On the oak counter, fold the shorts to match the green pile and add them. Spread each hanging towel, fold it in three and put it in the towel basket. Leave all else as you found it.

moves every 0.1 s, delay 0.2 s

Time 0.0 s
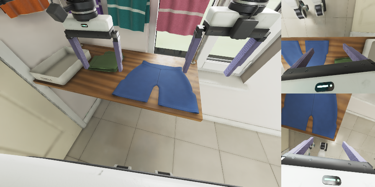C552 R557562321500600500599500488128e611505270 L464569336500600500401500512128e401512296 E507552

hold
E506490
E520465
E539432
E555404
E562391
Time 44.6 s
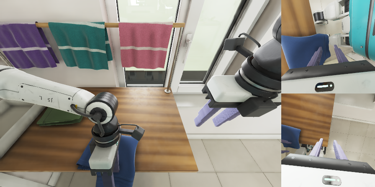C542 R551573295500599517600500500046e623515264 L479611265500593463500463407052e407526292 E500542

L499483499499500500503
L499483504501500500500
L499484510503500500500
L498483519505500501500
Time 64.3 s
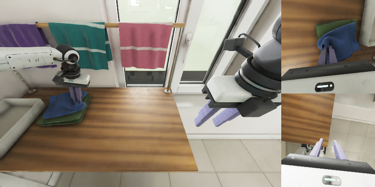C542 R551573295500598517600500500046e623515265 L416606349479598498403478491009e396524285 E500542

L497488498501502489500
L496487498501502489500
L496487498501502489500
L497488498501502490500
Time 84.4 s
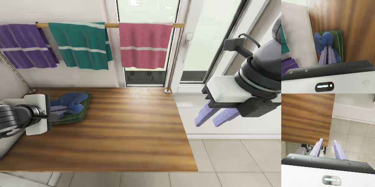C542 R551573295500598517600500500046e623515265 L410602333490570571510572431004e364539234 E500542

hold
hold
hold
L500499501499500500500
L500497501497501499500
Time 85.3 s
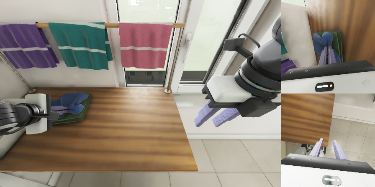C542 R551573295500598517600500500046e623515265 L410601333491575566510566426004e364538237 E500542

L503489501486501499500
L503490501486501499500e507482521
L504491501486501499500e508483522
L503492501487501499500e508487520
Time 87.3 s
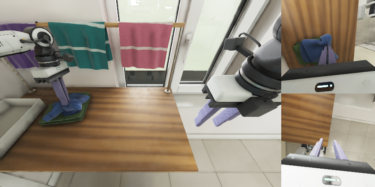C542 R551572295500598517600500500046e623515264 L416591333500597477503477403004e388522279 E500542

hold
hold
hold
L500502499
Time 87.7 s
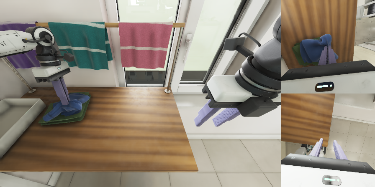C542 R551572295500598517600500500046e623515264 L416591333500597476503476403004e389522279 E500542

L501504499501500500500
L502508499502500500500
L503511499503500499500
L503513499503500499500e495500495
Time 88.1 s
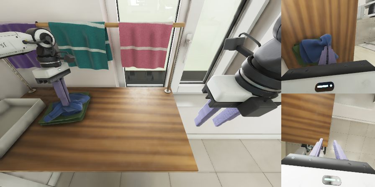C542 R551572295500598517600500500046e623515265 L417594332500598478503478403004e388523278 E500542

L503513500503500500500
L503512500503500500500
L502512499504500500500
L501509499504499500500
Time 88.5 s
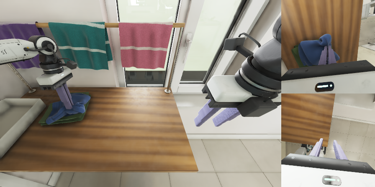C542 R551573295500599517600500500046e623515264 L418600332501598483503483402004e386524277 E500542

L502506499502500500510
L501503500501500500507
L501501500501500500518
L500500500501500500500
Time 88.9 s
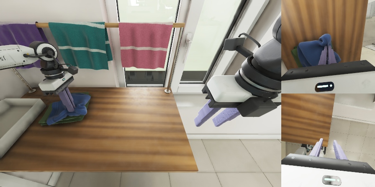C542 R551573295500599517600500500046e623515264 L418602332500599486503486401004e384525275 E500542

L500500500501500500520
L501500500501500500500
L501499500501500500533
L500499501502500500500
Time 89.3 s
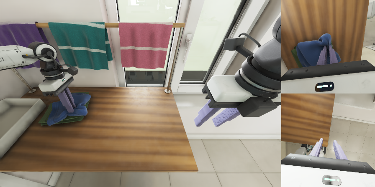C542 R551573295500599517600500500046e623515264 L419602332500599488503488401030e384525274 E500542

L500499501
L499496500502501500500
L499492499503503500503
L498487499503504500500
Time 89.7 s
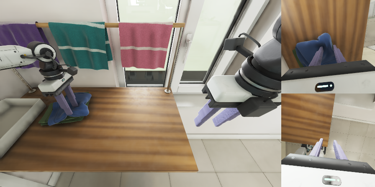C542 R551573295500599517600500500046e623515264 L419601332500600490503490400044e383524273 E500542

L498482500503506500500
L497480501504507500500
L497481500504508500503
L497485500503509500500
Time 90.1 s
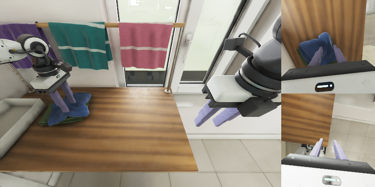C542 R551573295500599517600500500046e623515264 L418594332500600496494496400047e380522269 E500542

L496489500502509500500
L495494500502510499500
L493498500501511498500
L490499501501511499500
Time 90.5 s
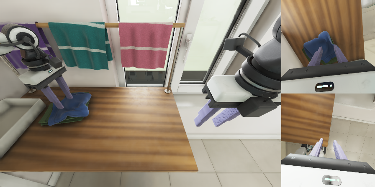C542 R551573295500599517600500500046e623515265 L415588332501600501477501403050e378522266 E500542

L489499502501512499500
L487499502501514499500
L484499502501515499500
L483499502501516499500
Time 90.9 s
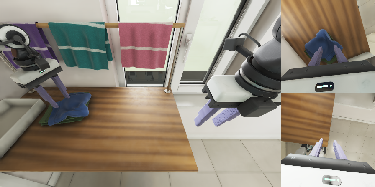C542 R551573295500598517600500500046e623515264 L411588332502600502461503408050e376523264 E500542

L483499502501516499500
L484500502501516500500e498498496
L484500503501516500500e498499496
L485499503501516499500
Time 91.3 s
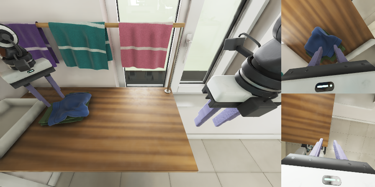C542 R551573295500598517600500500046e623515264 L403588333504600502439505421050e375524261 E500542

R500500500 L486500501500515499500
L490500501501514500500
L493500501501514500500
L494501501501514500500
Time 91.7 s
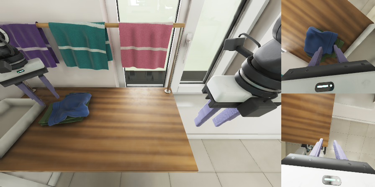C542 R551573295500598517600500500046e623515264 L398588334506600502422506437050e374525260 E500542

L495502500501513500500
L496504500501514500500
L496505500501514499500
L497506500501513499500
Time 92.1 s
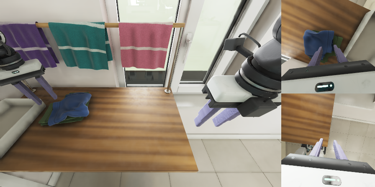C542 R551573295500598517600500500046e623515264 L395589334507600502411508456050e373526260 E500542

L498505500501511500500
L498504500501508500500
L499503500500506500500
L499502500
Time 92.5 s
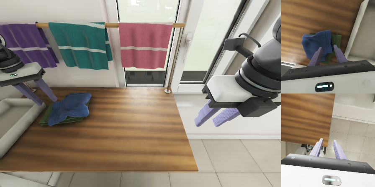C542 R551573295500598517600500500046e623515264 L394591334509600502404509473050e373528259 E500542

hold
hold
L500504499
L500508498
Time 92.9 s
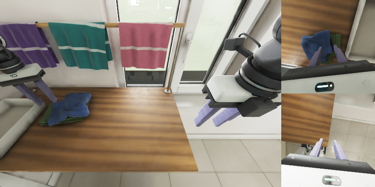C542 R551573295500598517600500500046e623515264 L394591334509600502404509474050e373528260 E500542

L499514497
L498518497
L497521496
L498521496501500500497e497503495
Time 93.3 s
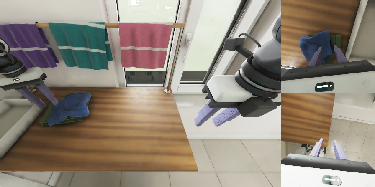C542 R551573295500598517600500500046e623515264 L393597333508600502404509474050e372530258 E500542

L499518497
L499514499500500500500
L499511499
L500507500
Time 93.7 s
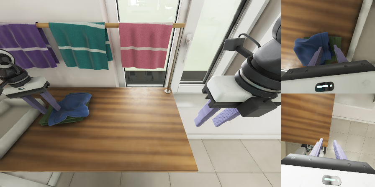C542 R551573295500598517600500500046e623515264 L393606332508600502404509474047e371531257 E500542

L500506500
L500505500
L500504500
hold
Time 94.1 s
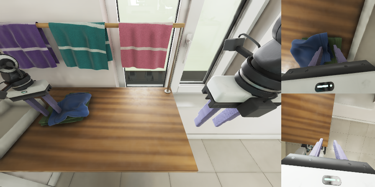C542 R551573295500598517600500500046e623515264 L393609332508600502404509474047e371532258 E500542

hold
L500501500
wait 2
L500499500500500499500
L501498500500500498500
L502497500501500498500
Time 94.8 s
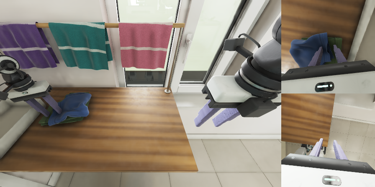C542 R551573295500598517600500500046e623515265 L393609332509600502404509474047e371532257 E500542

L503497501501500498500
L503499501
L503502501
L503503501
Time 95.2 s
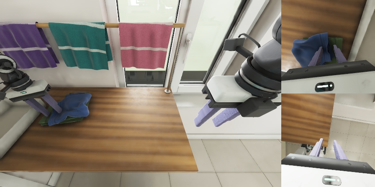C542 R551573295500598517600500500046e623515265 L394608332512599503404512474047e371533257 E500542

L502503501
L501502500
hold
hold
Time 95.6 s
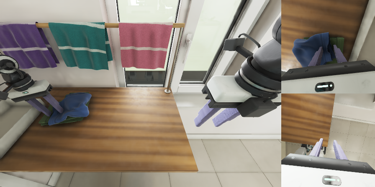C542 R551573295500598517600500500046e623515265 L395609333512599503404512474047e371533257 E500542

L500501500500500500496
hold
L501501500500500500491
hold
L502500500500500499494
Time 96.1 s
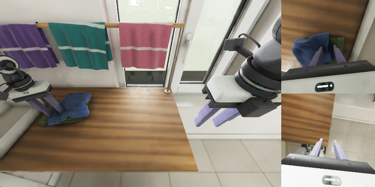C542 R551573295500598517600500500046e623515265 L395609332512599503404512474038e371533257 E500542

L502500501
L502500501500500499496
L503500501
L503501501500500499494
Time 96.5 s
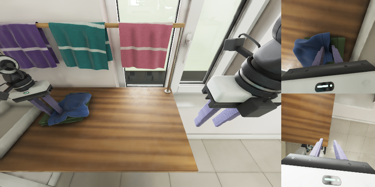C542 R551573295500598517600500500046e623515265 L396609333513599503404514474028e371533257 E500542

L503501501
L502500500501500499495
L503500501
L503500501500500499495
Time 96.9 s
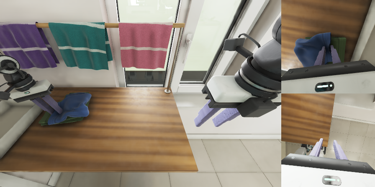C542 R551573295500598517600500500046e623515265 L397609333514599504404515474018e371533257 E500542

L503501501500500498500
L503501501500500498493
L502500501500500499493
L503500501
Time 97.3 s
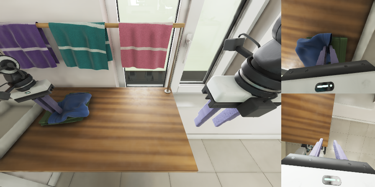C542 R551573295500598517600500500046e623515265 L398609333516599504405517474007e371533258 E500542

L503501501501500499500
L504501501501500498500
hold
hold
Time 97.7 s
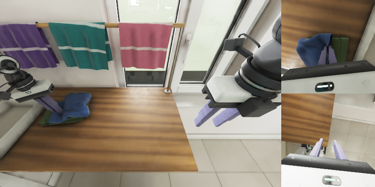C542 R551573295500598517600500500046e623515265 L399609334517598505405518474007e371533257 E500542

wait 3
L501498501
L502495501500501500500
L504491501
L505487502500501500500
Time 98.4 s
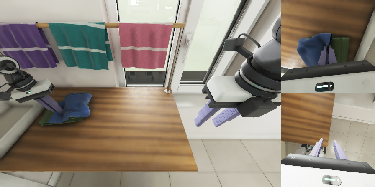C542 R551573295500598517600500500046e623515265 L399608334518598505405519475007e371533258 E500542

L505482502500502500500
L506479502
L507476503500502501500
L507474503500502501500
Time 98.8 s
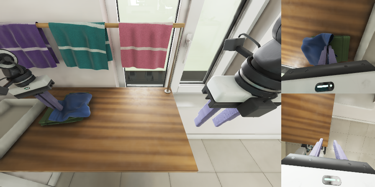C542 R551573295500599517600500500046e623515264 L402601334518598504405519477006e372531258 E500542

L506473503500502500500e504488504
L506472503499502500500
L505472502499502500500
L504473502500502500500
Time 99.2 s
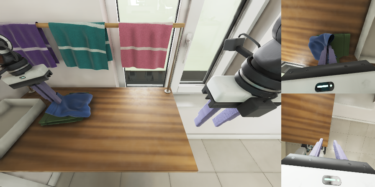C542 R551573295500599517600500500046e623515265 L405589336518598504404518480006e374526261 E500542

L503473502500502500500
L502474502500502501500
L500475502
L498476502501501500500
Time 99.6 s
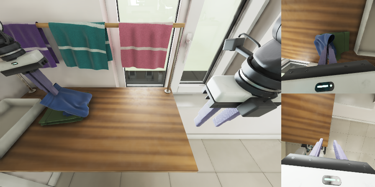C542 R551573295500598517600500500046e623515264 L406576337517598503403517483006e376523263 E500542

L496475502502501500500
L494474502503501500500
L492473502504501501500
L491474501504500501500e500490494
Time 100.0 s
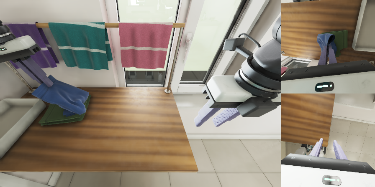C542 R551573295500598517600500500046e623515264 L405566337517598505403518485006e377519263 E500542

L492475501505500500500
L492476501505501501500
L492477502504501501500
L493479502503500500500
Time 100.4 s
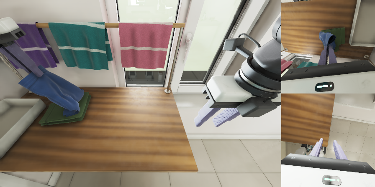C542 R551573295500598517600500500046e623515265 L401553338516598513402518487006e377516261 E500542

L493480501503500500500
L494481501504500500500
L494481501503500500500
L493481501503500500500
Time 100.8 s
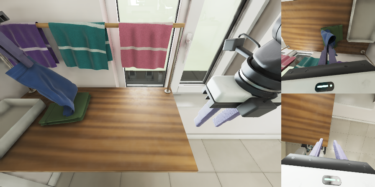C542 R551573295500599517600500500046e623515264 L398544339516597518402518488006e377513261 E500542

L494481501503501500500
L495482500503500499500
L495484501503500499500
L495485501503500499500
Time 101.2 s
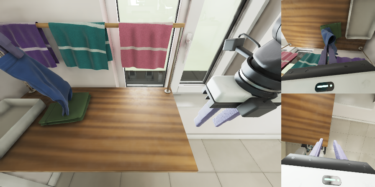C542 R551573295500598517600500500046e623515264 L395537339517596521402519490006e378511260 E500542

L496487501503500499500
L497489500
L497493500501500500500
L498496500501500500500
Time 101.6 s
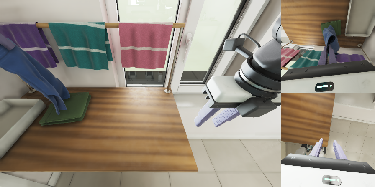C542 R551573295500598517600500500046e623515265 L393530339518595526403521490006e379509260 E500542

L499498500
hold
hold
hold
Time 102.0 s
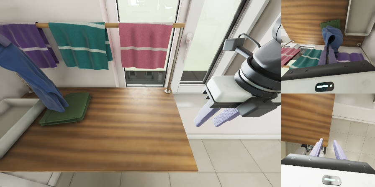C542 R551573295500598517600500500046e623515264 L393529339518595526403522490006e379509260 E500542

hold
hold
hold
hold
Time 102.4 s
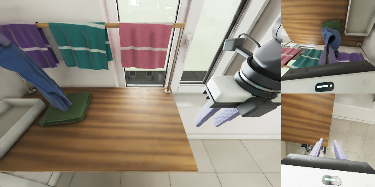C542 R551573295500598517600500500046e623515264 L393529339518595526403522490006e379509260 E500542

hold
hold
hold
hold
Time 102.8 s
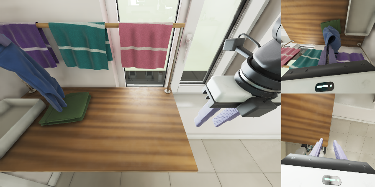C542 R551573295500598517600500500046e623515264 L393529339518595526403521490006e379509260 E500542

hold
hold
hold
hold
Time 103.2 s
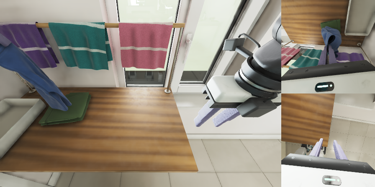C542 R551573295500598517600500500046e623515264 L393529339518595526403521490006e379509260 E500542

hold
hold
hold
hold
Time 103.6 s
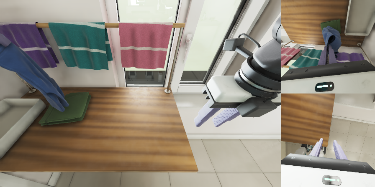C542 R551573295500598517600500500046e623515264 L393529339518595526403521490006e379509260 E500542

hold
hold
hold
hold
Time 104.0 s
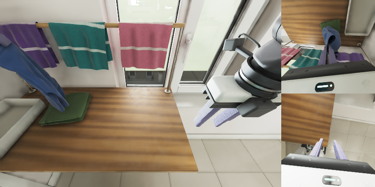C542 R551573295500598517600500500046e623515264 L393529339518595526403522490006e379509260 E500542

hold
hold
hold
hold
